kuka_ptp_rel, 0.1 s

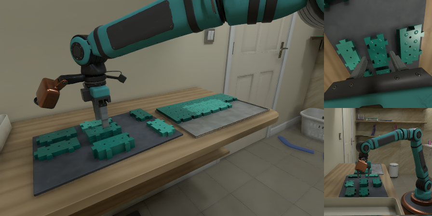R joints -29 18 86 0 76 -61, 735 378 72, 0 0 -100, -100 -1 0, 65. Camera 177 508 316, 77 -52 -36, -57 -82 -2

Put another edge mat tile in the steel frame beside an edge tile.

PTP_REL {A1 0.02, A2 0.11, A3 0.26, A4 0.00, A5 -0.36, A6 -0.02}
